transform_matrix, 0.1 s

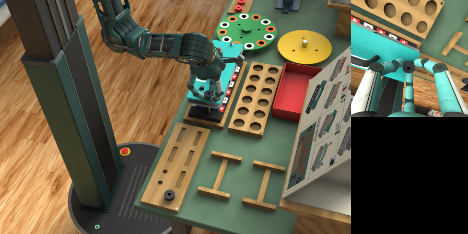R 364 -43 122, 1 0 -100, -22 -98 0, 27, tips 0 -23 152, 18 11 153, -19 11 152. Base. Camera 563 -1014 1114, -21 64 -74, 97 22 -8
matrix: 0.975 -0.220 0.007 0.364 -0.220 -0.975 0.003 -0.043 0.006 -0.004 -1.000 0.122; gripper: 0.027; thumb: 0.000 -0.023 0.152; index: 0.018 0.011 0.153; middle: -0.019 0.011 0.152
base: 0.000 0.000 0.000

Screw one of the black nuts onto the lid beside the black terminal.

matrix: 0.840 -0.543 -0.002 0.363 -0.543 -0.840 0.002 -0.042 -0.002 0.000 -1.000 0.121; gripper: 0.025; thumb: 0.000 -0.021 0.151; index: 0.015 0.008 0.151; middle: -0.014 0.008 0.151
